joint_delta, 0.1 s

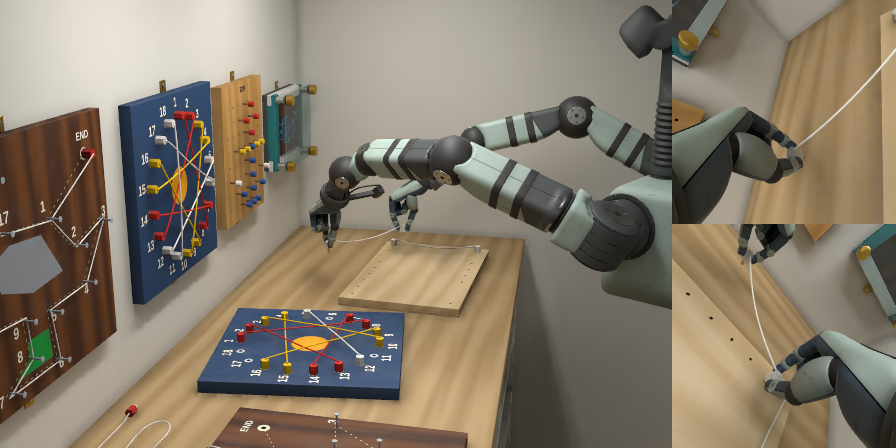R joints 126 -15 27 59 14 -27 -14, 648 60 911, 1 0 -100, 90 43 1, 2, tips 12 28 105, 13 48 105, 6 38 53, -8 36 47. L joints 119 22 33 54 26 -31 -49, 703 255 905, 0 -1 -100, -96 26 0, 3, tips 11 -27 104, 15 -47 106, 6 -38 53, -8 -35 47. Torso joints 601. Base. Camera -612 1628 1482, 66 -70 -27, -73 -68 -1

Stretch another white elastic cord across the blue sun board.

R500497500498502499501498t501514495i502487495m500500500r500500500 L501503500502499500499497t503487495i501514494m500500500r500500500 B499504506
